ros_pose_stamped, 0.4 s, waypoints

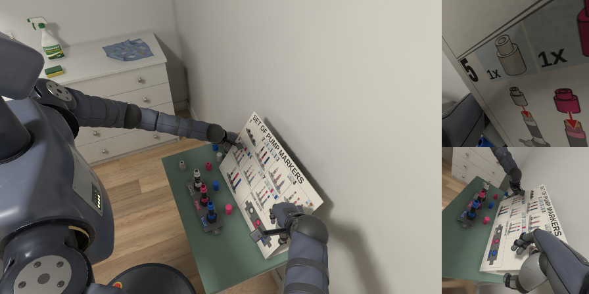R 519 -157 203, 0 0 -100, 34 94 0, 45, tips 15 16 124, 23 77 125, 6 77 125, -10 40 66, -22 40 60. L 607 308 13, 0 0 -100, -86 -50 0, 10, tips 17 -29 107, 18 -65 108, 6 -44 74, -10 -40 66, -21 -40 60. Camera 243 -423 929, 26 63 -73, 91 -41 -3
right_pose: {position: {x: 0.5191, y: -0.1568, z: 0.2027}, orientation: {x: 0.172, y: 0.985, z: 0.000, w: 0.002}}
right_gripper: {position: 0.0455}
right_thumb: {thumb_x: 0.0149, thumb_y: 0.0163, thumb_z: 0.1242}
right_index: {index_x: 0.0235, index_y: 0.0767, index_z: 0.1253}
right_middle: {middle_x: 0.0064, middle_y: 0.0768, middle_z: 0.1254}
right_ring: {ring_x: -0.0096, ring_y: 0.0404, ring_z: 0.0655}
right_little: {little_x: -0.0216, little_y: 0.0395, little_z: 0.0595}
left_pose: {position: {x: 0.6074, y: 0.3077, z: 0.0131}, orientation: {x: -0.867, y: 0.499, z: 0.000, w: 0.000}}
left_gripper: {position: 0.0102}
left_thumb: {thumb_x: 0.0173, thumb_y: -0.0291, thumb_z: 0.1066}
left_index: {index_x: 0.0177, index_y: -0.0652, index_z: 0.1076}
left_middle: {middle_x: 0.0061, middle_y: -0.0436, middle_z: 0.0743}
left_ring: {ring_x: -0.0095, ring_y: -0.0402, ring_z: 0.0660}
left_little: {little_x: -0.0209, little_y: -0.0396, little_z: 0.0596}

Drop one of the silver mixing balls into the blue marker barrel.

right_pose: {position: {x: 0.5191, y: -0.1568, z: 0.2026}, orientation: {x: 0.172, y: 0.985, z: 0.000, w: 0.002}}
right_thumb: {thumb_x: 0.0150, thumb_y: 0.0164, thumb_z: 0.1243}
right_index: {index_x: 0.0239, index_y: 0.0765, index_z: 0.1253}
right_middle: {middle_x: 0.0064, middle_y: 0.0767, middle_z: 0.1253}
right_ring: {ring_x: -0.0096, ring_y: 0.0404, ring_z: 0.0652}
right_little: {little_x: -0.0212, little_y: 0.0395, little_z: 0.0589}
left_pose: {position: {x: 0.6072, y: 0.3076, z: 0.0134}, orientation: {x: -0.867, y: 0.499, z: 0.000, w: 0.000}}
left_gripper: {position: 0.0030}
left_thumb: {thumb_x: 0.0173, thumb_y: -0.0336, thumb_z: 0.1066}
left_index: {index_x: 0.0177, index_y: -0.0588, index_z: 0.1077}
left_middle: {middle_x: 0.0061, middle_y: -0.0436, middle_z: 0.0745}
left_ring: {ring_x: -0.0095, ring_y: -0.0401, ring_z: 0.0659}
left_little: {little_x: -0.0214, little_y: -0.0397, little_z: 0.0598}
